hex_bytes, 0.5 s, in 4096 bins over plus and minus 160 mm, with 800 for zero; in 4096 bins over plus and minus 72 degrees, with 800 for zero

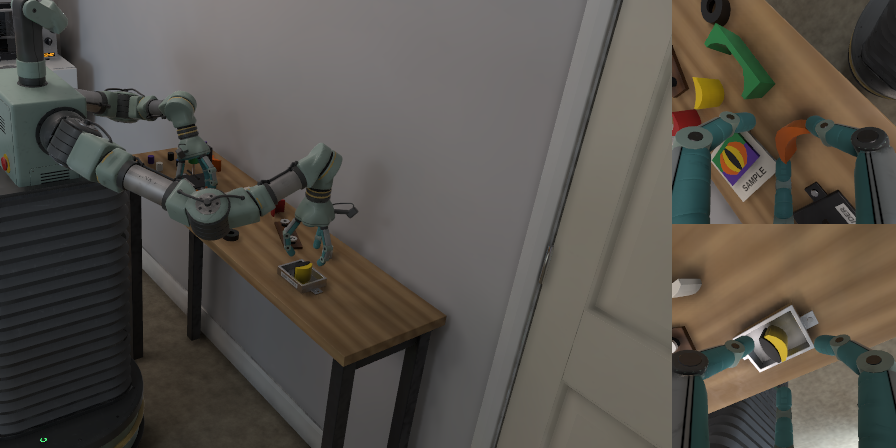R 34 878 1551, -3 100 3, -37 2 -93, 70, tips 0 -43 147, 38 22 147, -37 22 147. L -287 918 1937, 34 90 -28, -90 22 -38, 57, tips 0 34 147, 35 -21 146, -29 -18 146. Base. Camera 971, 5 46 89, 99 -11 0

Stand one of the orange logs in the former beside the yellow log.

8008008008008008008118008008008008008008008008008E377E5DF800800800B4A800800800800800800800800800800800800
